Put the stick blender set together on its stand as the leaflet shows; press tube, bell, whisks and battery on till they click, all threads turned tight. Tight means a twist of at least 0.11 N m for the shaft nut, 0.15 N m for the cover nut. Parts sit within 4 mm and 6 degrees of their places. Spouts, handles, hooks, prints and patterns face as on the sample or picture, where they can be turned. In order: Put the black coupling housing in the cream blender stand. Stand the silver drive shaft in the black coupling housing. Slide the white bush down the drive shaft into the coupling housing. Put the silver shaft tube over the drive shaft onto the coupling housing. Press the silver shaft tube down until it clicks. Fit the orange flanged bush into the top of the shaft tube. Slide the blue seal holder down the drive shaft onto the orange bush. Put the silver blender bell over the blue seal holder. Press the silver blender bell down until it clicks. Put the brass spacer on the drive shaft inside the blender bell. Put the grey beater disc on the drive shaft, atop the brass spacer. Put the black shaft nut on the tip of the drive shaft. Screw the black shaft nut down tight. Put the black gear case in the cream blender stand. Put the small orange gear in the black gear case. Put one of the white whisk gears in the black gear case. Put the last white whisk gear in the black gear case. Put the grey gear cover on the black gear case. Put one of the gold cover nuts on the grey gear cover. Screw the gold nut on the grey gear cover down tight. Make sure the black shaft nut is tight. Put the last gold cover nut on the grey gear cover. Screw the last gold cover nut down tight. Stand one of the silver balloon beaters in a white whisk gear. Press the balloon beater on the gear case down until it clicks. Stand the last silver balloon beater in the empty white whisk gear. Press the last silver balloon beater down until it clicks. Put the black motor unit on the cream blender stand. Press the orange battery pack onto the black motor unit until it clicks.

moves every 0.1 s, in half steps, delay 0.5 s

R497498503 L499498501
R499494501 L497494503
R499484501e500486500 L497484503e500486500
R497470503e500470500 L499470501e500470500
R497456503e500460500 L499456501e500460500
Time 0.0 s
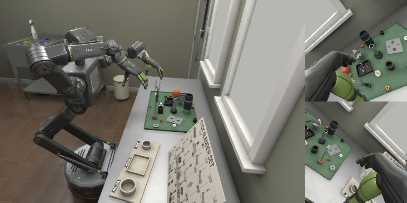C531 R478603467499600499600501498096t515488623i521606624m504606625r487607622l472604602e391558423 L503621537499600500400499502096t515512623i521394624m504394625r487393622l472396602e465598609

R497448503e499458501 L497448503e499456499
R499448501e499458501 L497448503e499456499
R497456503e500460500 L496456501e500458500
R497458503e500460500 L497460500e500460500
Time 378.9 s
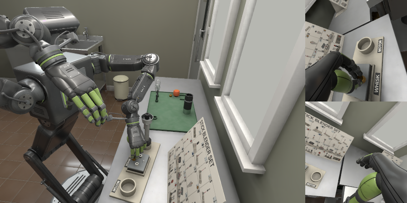C531 R455570352499600500592501460096t515488623i521606624m504606625r487607622l472604602e358525344 L480660400498600500463499593006t514462625i524444626m506439628r490460566l479461560e499579487

L499500501500484500500
L499502501500468500500
L499500501500442500500e496524462
L499500501500418500500
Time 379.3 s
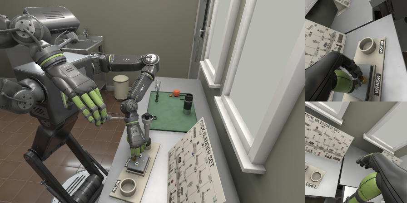C531 R455570352499600500592501460096t515488623i521606624m504606625r487607622l472604602e357525344 L480660400498600500463500593004t515462625i523444626m507443626r490460566l479461560e499579488

L499498501500406500500e486530427
L499498501501404499500
L499498501501406499500
L499500501501406499500e471534427
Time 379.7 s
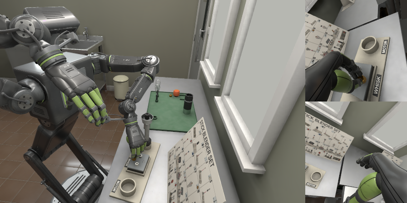C531 R455570352499600500592501460096t515488623i521606624m504606625r487607622l472604602e357525344 L480660400498600500446499584003t515462625i523444626m506444626r490460566l479461560e499583484

L500498503501406499500
L499498501500404500500e467532439
L499498501500406500500
L499498501501410499500e469520452
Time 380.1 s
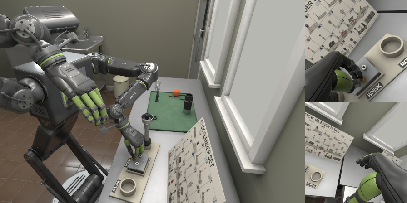C531 R455570352499600500592501460096t515488623i521606624m504606625r487607622l472604602e357524344 L480660400498600500405498530003t515462625i523444626m506444626r490460566l479461560e495591469

L499498504501432499500e479500465
L500498503499458499500e489488477
L500508503500492500500
L499516504500524500500e503512508
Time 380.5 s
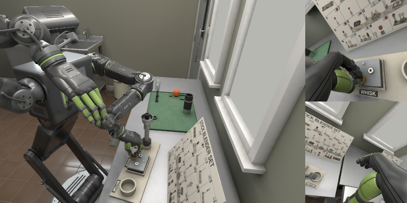C531 R455570352499600500592501460096t515488623i521606624m504606625r487607622l472604602e358524344 L480660399499600500408499460003t515462625i523444626m506444626r490460566l479461560e488598456

L499514504499562501500e514524531
L497512503499592501500e526502545
L497510503500602500500m500497502e531470548
L497510503501606501500t499500500i501500500e534468559
